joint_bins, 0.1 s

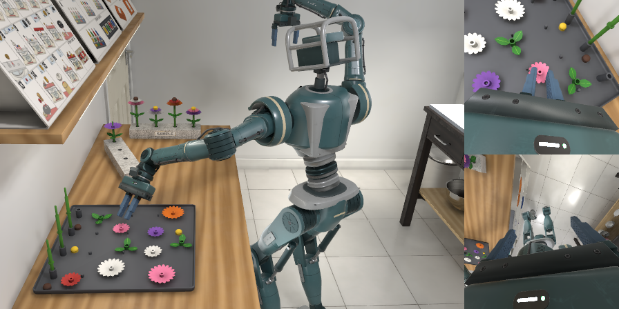R joints 160 15 -131 66 -26 109 -143, 395 -132 485, 0 0 -100, 0 -100 0, 110. L joints 75 120 -102 100 -134 76 112, 98 757 57, -31 65 -70, 90 44 0, 20. Torso joints 384. Base. Camera -1088 1168 899, 73 -51 -45, -56 -83 4

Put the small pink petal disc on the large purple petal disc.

128 128 128 128 128 128 128 255 128 125 123 123 127 122 130 45 128 128 128 128
